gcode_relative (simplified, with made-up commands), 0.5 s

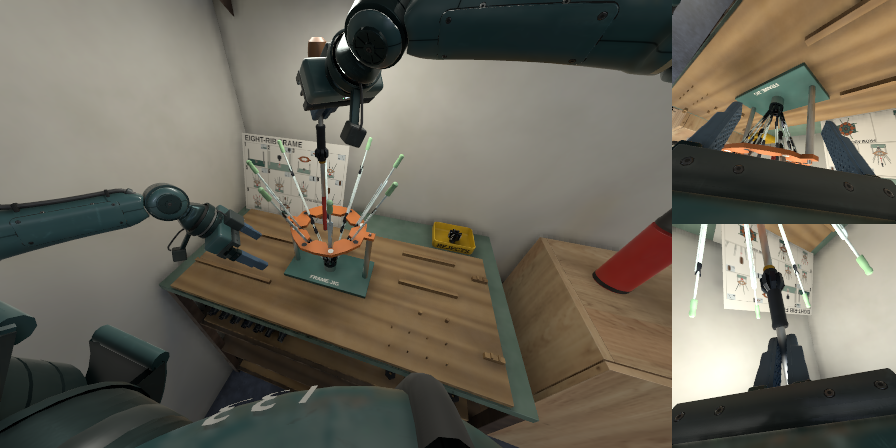R 521 199 1222, 58 58 -57, -71 71 -1, 8. L 403 327 935, 38 -44 -81, 75 66 0, 96. Base. Head 19 40. Camera 110 27 1329, 72 25 -64, 33 -95 0

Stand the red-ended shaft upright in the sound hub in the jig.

T1 G91 G1 X0.1 Y-0.7 Z-27.9 A0.0 B0.0 C0.0 S0.4
